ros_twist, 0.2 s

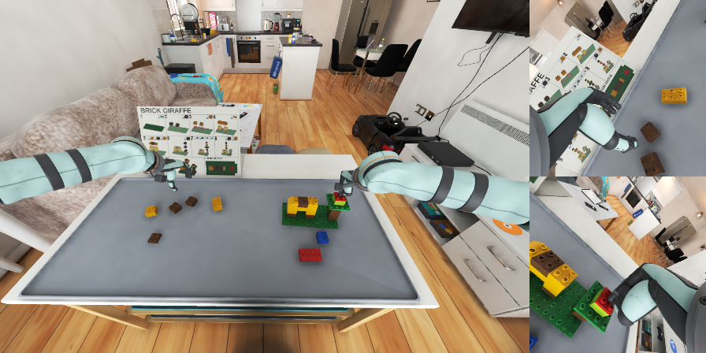R 561 -243 131, 1 0 -100, 99 -10 1, 0, tips 17 37 68, 15 38 103, 5 37 62. L 622 283 123, 0 0 -100, -93 37 0, 55, tips 12 -5 104, 18 -73 106, 3 -74 105. Base. Head 0 31. Camera 185 1 554, 73 0 -68, 0 -100 0

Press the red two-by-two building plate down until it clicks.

right_twist: {linear: {x: -0.008, y: 0.003, z: 0.023}, angular: {x: 0.00, y: 0.00, z: 0.00}}
right_gripper: {position: 0.000}
right_thumb: {thumb_x: 0.000, thumb_y: 0.000, thumb_z: 0.000}
right_index: {index_x: 0.001, index_y: 0.006, index_z: 0.003}
right_middle: {middle_x: 0.000, middle_y: 0.000, middle_z: 0.000}
left_twist: {linear: {x: 0.002, y: -0.001, z: -0.001}, angular: {x: 0.00, y: 0.00, z: 0.00}}
left_gripper: {position: 0.055}
left_thumb: {thumb_x: 0.000, thumb_y: 0.000, thumb_z: 0.000}
left_index: {index_x: 0.000, index_y: 0.000, index_z: 0.000}
left_middle: {middle_x: 0.000, middle_y: 0.000, middle_z: 0.000}
cmd_vel: {linear: {x: 0.000, y: 0.000}, angular: {z: 0.00}}
head: {pan: 0.00, tilt: 0.00}
